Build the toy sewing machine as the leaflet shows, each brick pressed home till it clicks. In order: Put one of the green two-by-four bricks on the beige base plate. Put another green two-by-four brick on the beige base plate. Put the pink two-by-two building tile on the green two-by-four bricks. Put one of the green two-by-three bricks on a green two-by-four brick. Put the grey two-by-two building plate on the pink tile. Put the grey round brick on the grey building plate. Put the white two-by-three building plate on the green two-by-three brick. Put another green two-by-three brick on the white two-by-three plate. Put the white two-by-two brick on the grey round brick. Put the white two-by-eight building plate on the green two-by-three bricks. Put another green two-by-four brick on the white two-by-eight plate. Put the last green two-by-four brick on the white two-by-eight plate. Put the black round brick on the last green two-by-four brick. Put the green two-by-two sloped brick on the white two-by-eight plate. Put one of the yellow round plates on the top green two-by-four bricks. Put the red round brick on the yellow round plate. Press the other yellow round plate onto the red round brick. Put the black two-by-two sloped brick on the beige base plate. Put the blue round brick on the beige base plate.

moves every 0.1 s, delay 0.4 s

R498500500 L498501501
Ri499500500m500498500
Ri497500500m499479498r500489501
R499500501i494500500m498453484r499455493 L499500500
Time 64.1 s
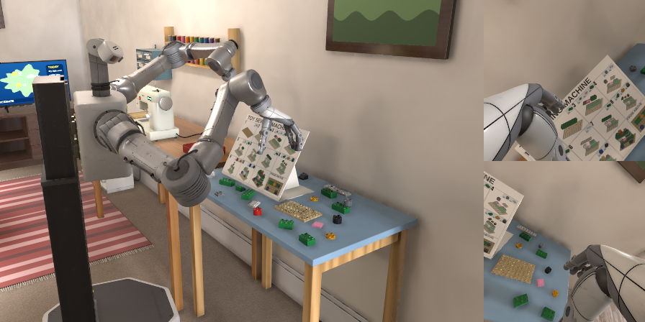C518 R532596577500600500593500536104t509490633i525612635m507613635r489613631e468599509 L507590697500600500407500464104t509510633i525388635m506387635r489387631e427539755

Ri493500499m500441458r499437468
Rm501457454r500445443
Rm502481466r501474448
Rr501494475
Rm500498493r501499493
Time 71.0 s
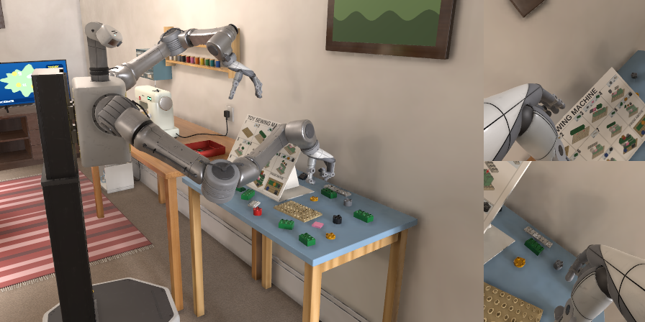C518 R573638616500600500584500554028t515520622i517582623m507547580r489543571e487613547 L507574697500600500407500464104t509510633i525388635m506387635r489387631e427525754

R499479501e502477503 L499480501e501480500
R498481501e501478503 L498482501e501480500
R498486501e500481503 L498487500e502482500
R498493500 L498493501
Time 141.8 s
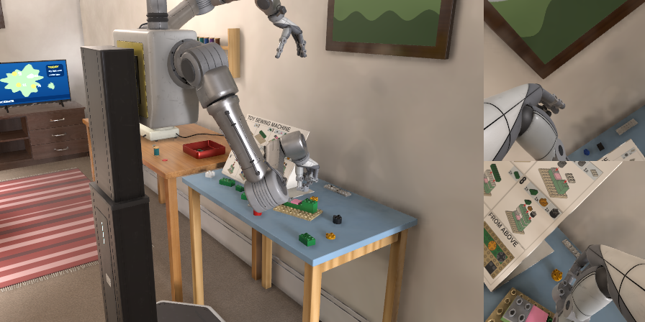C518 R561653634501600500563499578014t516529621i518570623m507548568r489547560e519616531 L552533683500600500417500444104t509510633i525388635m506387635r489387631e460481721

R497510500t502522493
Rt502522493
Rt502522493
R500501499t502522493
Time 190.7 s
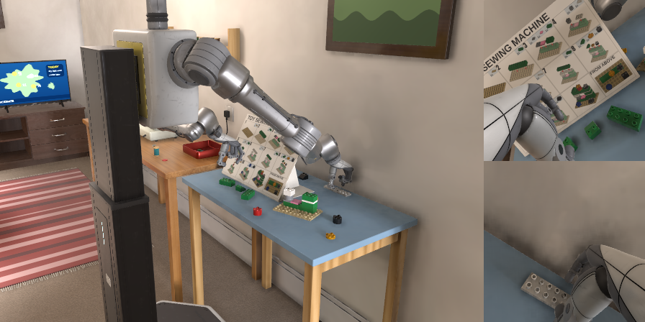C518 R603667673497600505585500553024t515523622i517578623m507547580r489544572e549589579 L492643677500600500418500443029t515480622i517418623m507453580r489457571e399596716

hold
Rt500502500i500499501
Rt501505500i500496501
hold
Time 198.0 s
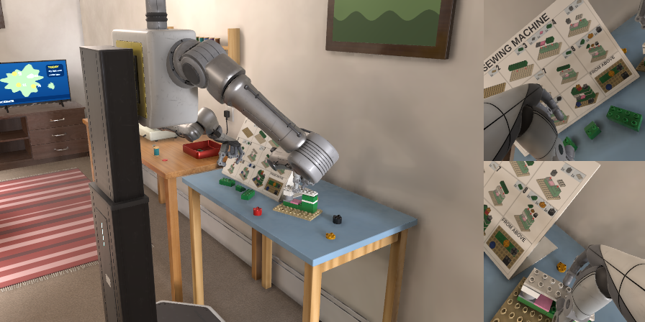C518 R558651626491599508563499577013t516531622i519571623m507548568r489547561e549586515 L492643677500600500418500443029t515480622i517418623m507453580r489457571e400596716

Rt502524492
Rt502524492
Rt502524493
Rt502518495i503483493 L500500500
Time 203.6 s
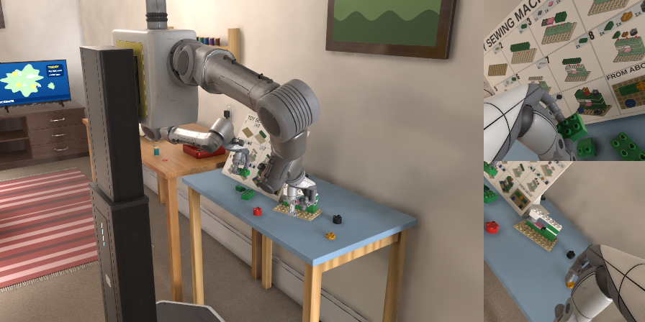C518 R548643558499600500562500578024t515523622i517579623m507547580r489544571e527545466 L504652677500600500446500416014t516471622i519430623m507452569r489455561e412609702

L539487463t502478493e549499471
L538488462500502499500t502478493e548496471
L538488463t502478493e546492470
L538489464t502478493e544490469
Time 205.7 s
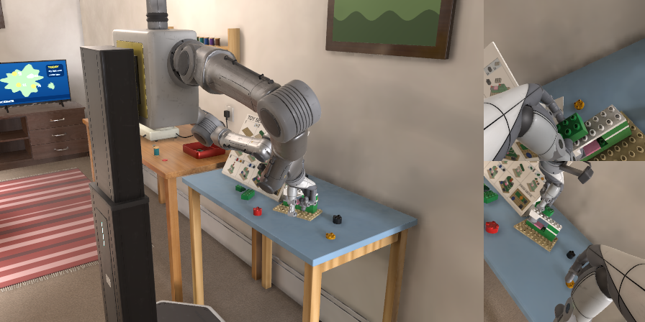C518 R548643558499600500562500578024t515523622i517579623m507547580r489544571e527545466 L553647632500600500443500418014t516471622i519430623m507452568r489453560e469605667

Lt502478493
Lt502478493
Lt502477492
Lt502477492
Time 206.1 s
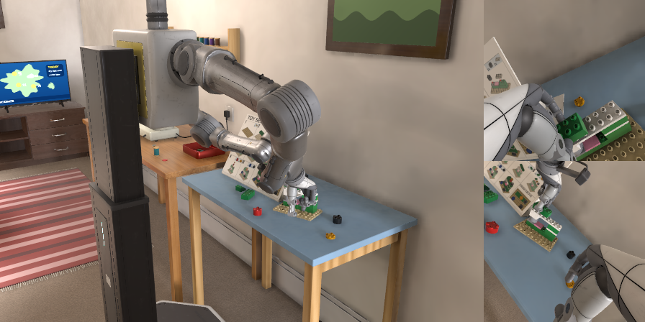C518 R548643558499600500562500578024t515523622i517579623m507547580r489544571e527545466 L551648631500600500444500417014t516471622i519430623m507452568r489453560e468606666

L498501500t502477493
L498501499500499499500t502478493
Lt502478493
L499501500t502478492
L499502501t502477492
L499504500t502478492
L499505500t502478492
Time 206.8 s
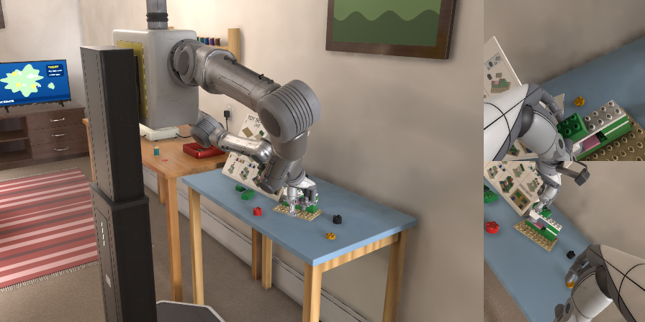C518 R548643558499600500562500578024t515523622i517579623m507547580r489544571e527545466 L551648631500600500444500417014t516471622i519430623m507452568r489453560e468606666

L499506500t502478493
L499507500t502478493
L499509500t502478493
L499511500t502478493
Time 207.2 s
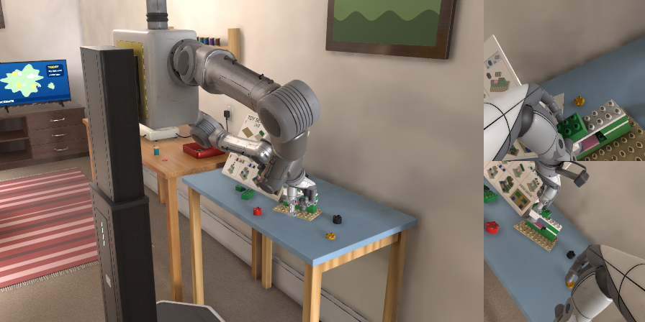C518 R548643558499600500562500578024t515523622i517579623m507547580r489544571e527545466 L551649631501600500445500417014t516471622i519430623m507452568r489453560e468606666

L499512500t502478493
L499512500t502477494
Lt502477494
Lt502477494
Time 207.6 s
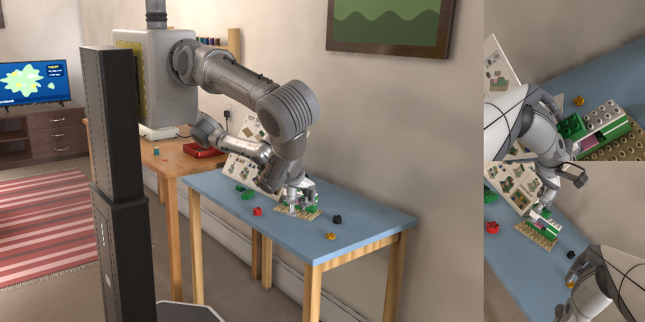C518 R548643558500600500562500578024t515523622i517579623m507547580r489544571e527545466 L551650631501600500445501417014t516471621i519430623m507452568r489453560e467606666

Lt502477493
L498509500t501483496i502517493
L498506500t501494499i501506498
L498503500500500500500t500501500i500500501
L498501500i501499500
L498498500500499499500t500501500i500499500
L498490500
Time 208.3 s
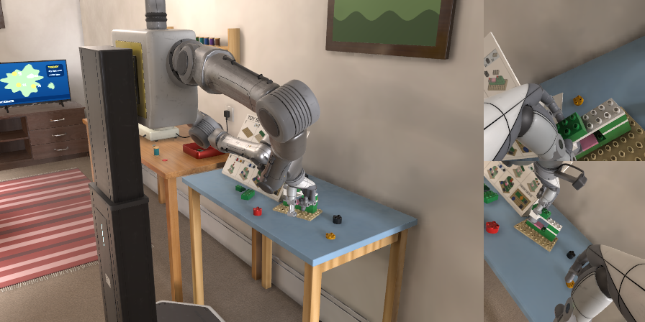C518 R548643558500600500562500578024t515523622i517579623m507547580r489544571e527545466 L551651631501600500445501417015t516472621i518430622m507452568r489453560e467606665

L498483500500501500500t500502500i500498500e506494504
L498477500500505500500t499507500i499492500m500501504r500502503e507492510
L497474502500510500500t499507501i499491501m500502507r500503507
L492473505500515500500t499504501i498493501m500502508r500503507
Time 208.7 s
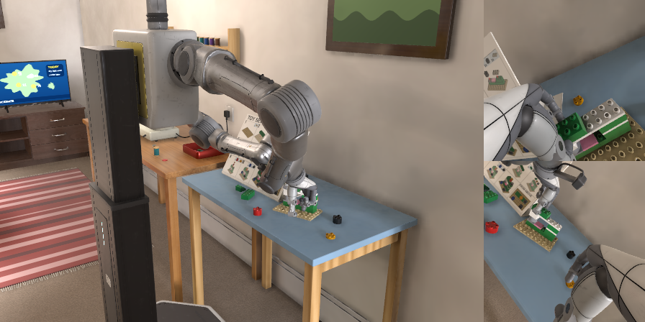C518 R548644558499600500562500578024t515523622i517579623m507547580r489544571e527545466 L551651631501600500445501416018t516474621i519428623m507452568r489453560e467607665

L487475508500518500500m500500507r500502507
L480483512500519500500m500499505
L475493515500519500500m500499504r500500503e482495540
L473502517500519501500
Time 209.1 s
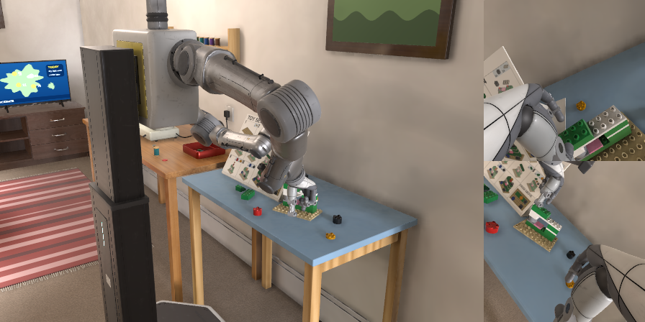C518 R548643558499600500562500578024t515523622i517579623m507547580r489544571e527545466 L551642631502600500440501420026t515479621i518421623m507453571r489455563e468605669

L473508517500520501500r500500501
L473512516500520501500r500500501
L473514516500519500500
L473514516500519500500e470487537
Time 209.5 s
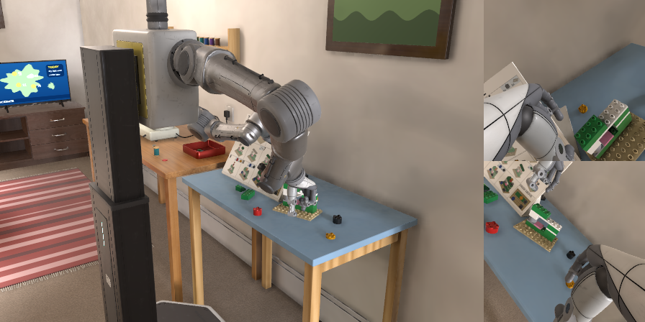C518 R548643558499600500562500578024t515523622i517579623m507547580r489544571e527545466 L544634636502600500421501439028t515480622i516419624m507453579r489457570e462603683

L474514516499520500500e471484537
L474514516499520500500e471482535
L474515516499519501500
L474514517500519500500
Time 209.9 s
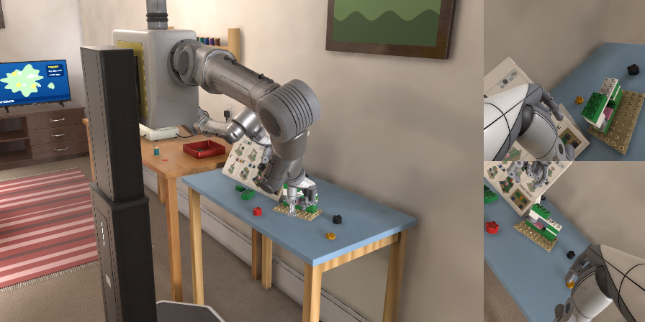C518 R548643558499600500562500578024t515523622i517579623m507547580r489544571e527545466 L533638642501600500407501463028t515480622i516419624m507453580r489457571e450601699

L474515516500519500500
L475518516500519500500
L477520514499519501500
L481521512499518501500
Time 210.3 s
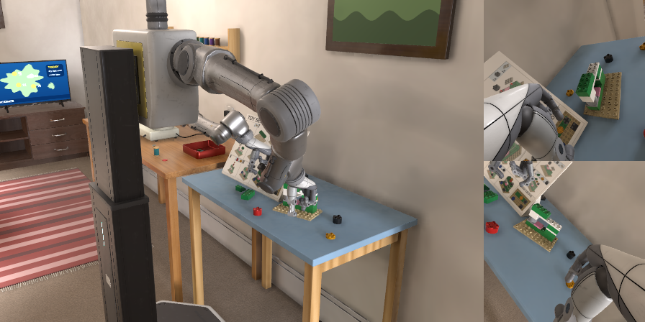C518 R548643558499600500562500578024t515523622i517579623m507547580r489544571e527545466 L523643649501600500401501490028t515480622i516419624m507453580r489457571e438595713

L485521510499516500500
L490520507500513500500e499486510
L494517503500510500500
L498514502500507500500
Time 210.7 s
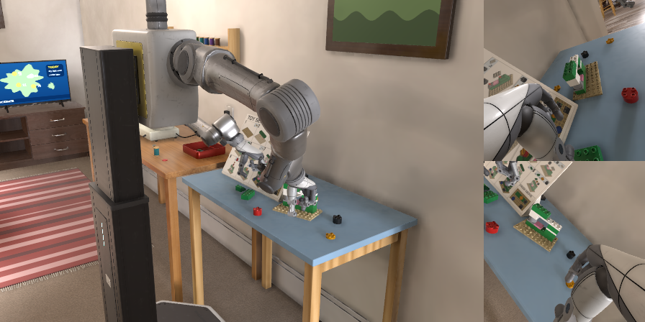C518 R548643558499600500562500578024t515523622i517579623m507547580r489544571e527545466 L513650655500600500401500517028t515480622i516419624m507453580r489457571e427588722

L498512501
L498507500
hold
L499501500500501500500
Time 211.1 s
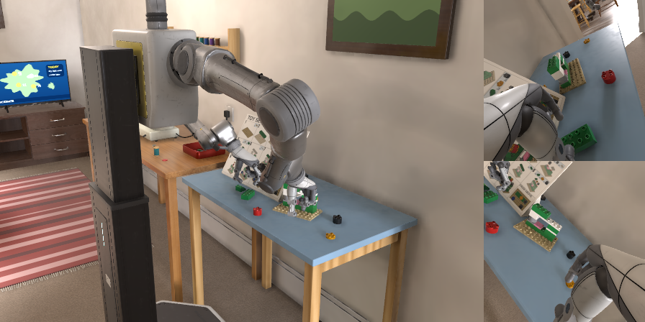C518 R548643558499600500562500578024t515523622i517579623m507547580r489544571e527545466 L509658658500600500407500536028t515480622i516419624m507453580r489457571e425583726

hold
L500501500500500500500
L499502501t500499500i500502500
L500507501t501496500i501505500
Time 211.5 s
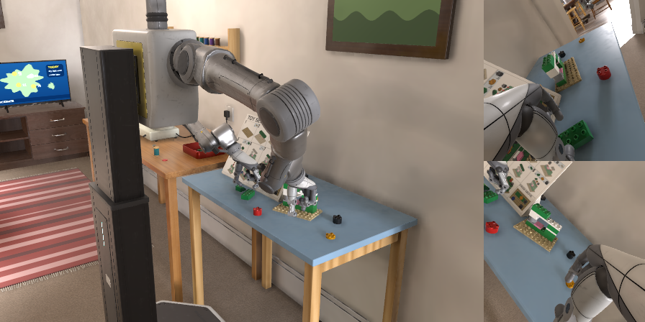C518 R548643558499600500562500578024t515523622i517579623m507547580r489544571e527545466 L509660658500600500408500539028t515480622i516419624m507453580r489457571e425583726

L500513501
L500517500t501496500i501505500
L500518500t500496500i500505500
L499515500t500496500i500505500
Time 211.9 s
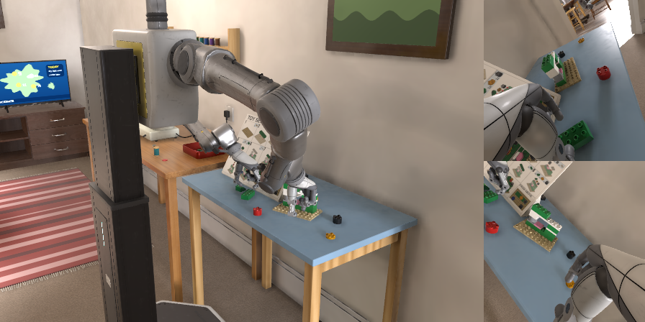C518 R548643558499600500562500578024t515523622i517579623m507547580r489544571e527545466 L509661658500600500408500539028t515480622i516419624m507453580r489457571e425583726

L499511500t500496500i500505500
Lt501496500i501505500
Li501504498
Lt501488497i502512495m500500497r500500497
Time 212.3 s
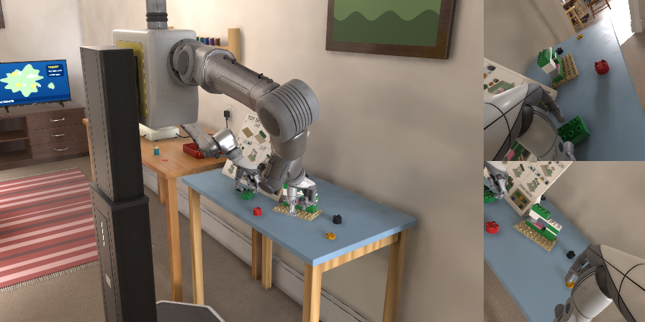C518 R548643558499600500562500578024t515523622i517579623m507547580r489544571e527545466 L509667658500600500408500539020t516475622i518425624m507453580r489457571e425587724

Lt502479493i504520490
Lt502477492i504521489m500500496r500500497
Lt502477492i504522489m500500497r500500497
L499499501t502477493m500500497r500500497
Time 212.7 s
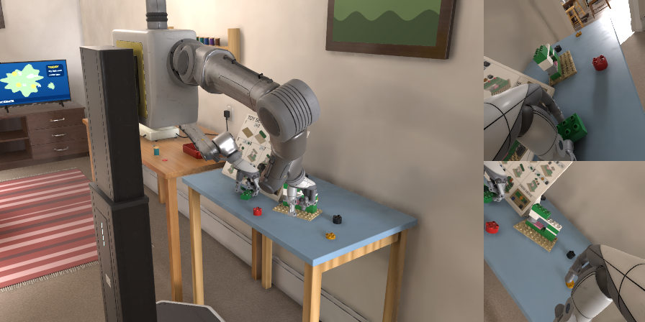C518 R548643558499600500562500578024t515523622i517579623m507547580r489544571e527545466 L509669658500600500408500539016t516473622i518428624m507453580r489457571e425588722

L499492501t502477493m500500497r500500497
L499482500500499500500t502478493m500500497r500499497
L499468500500493500500t502478493m500500497r500499497
L499457500500486500500t503478493m500500497r500499497e497490508
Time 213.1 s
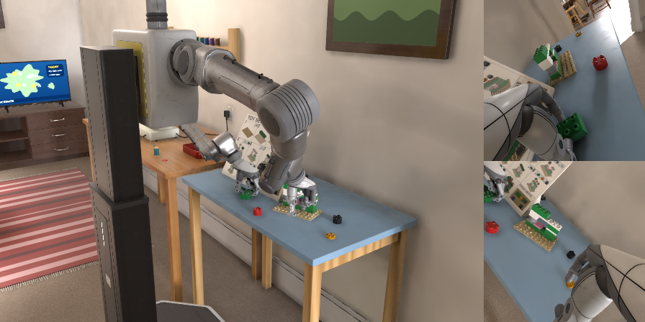C518 R548643558499600500562500578024t515523622i517579623m507547580r489544571e527545466 L509669658500600500408500539014t516471621i520430623m507453576r489457568e425588722

L498448500500482500500t503478493m500500497r500499497e499491507
L499444500501480500500t503478493m500500497e504492505
L501444499501480500500e511494502
L505447496500481500500t503478493m500499498r500498499e520496499
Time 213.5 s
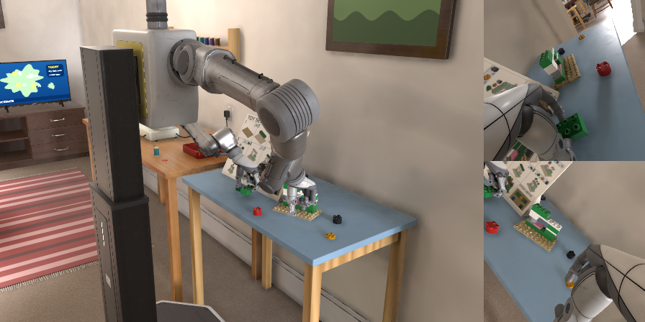C518 R548643558499600500562500578024t515523622i517579623m507547580r489544571e527545466 L509662658500600500407500536013t516470621i522430623m507453572r489456564e424586724

L511455492500483500500
L518464487500484500500
L529475480501483501500
L537484475501482501500e561513466
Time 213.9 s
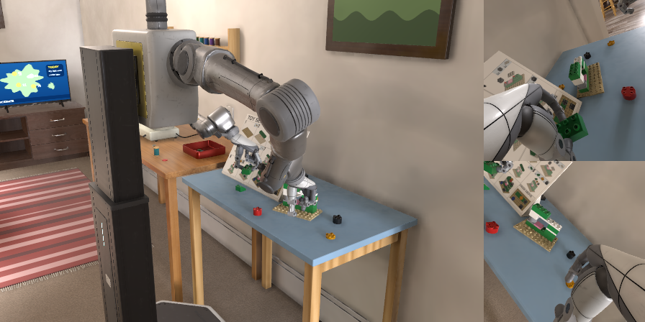C518 R548643558499600500562500578024t515523622i517579623m507547580r489544571e527545466 L509640658500600500400500510013t516470621i522430623m507453569r489455561e424583726

L544492470501481500500e564514457
L547497467500480500500e561513450
L548500466500480500500e557511445
L549500467501480499500e553505443
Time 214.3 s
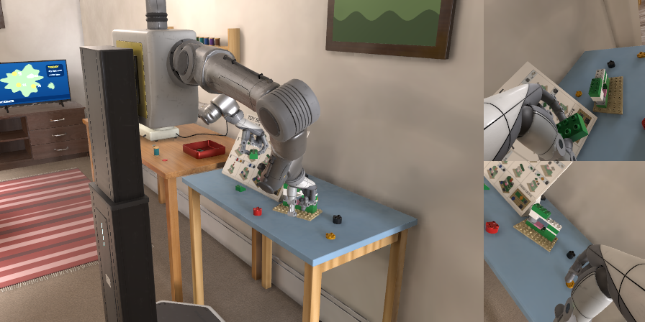C518 R548643558499600500562500578024t515523622i517579623m507547580r489544571e527545466 L517624653500600499401500486014t516470621i522430623m507452567r489453560e438586721

L548501468501480499500e548501442
L546503468501480499500e543497442
L541509472500482499500e535496446
L535517476500483499500t505478493e527495452
